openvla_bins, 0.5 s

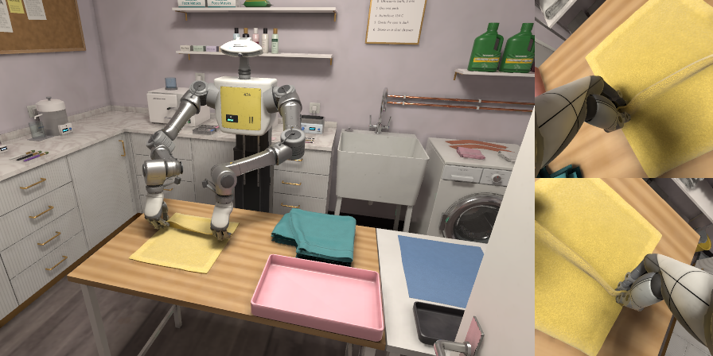R -413 180 1325, 11 61 79, -23 79 -58, 0, tips 18 45 134, 27 57 137, 7 58 136, -11 51 131. L -172 209 1269, 11 61 79, 23 -79 57, 0, tips 19 -52 131, 27 -63 136, 7 -59 134, -11 -56 131. Base. Camera 730, 2 -92 -40

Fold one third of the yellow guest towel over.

127 130 128 117 126 131 0 124 101 142 133 150 138 128 143 133 128 138 129 128 130 128 117 127 129 0 123 153 141 130 112 135 128 116 132 128 120 128 128 128 128
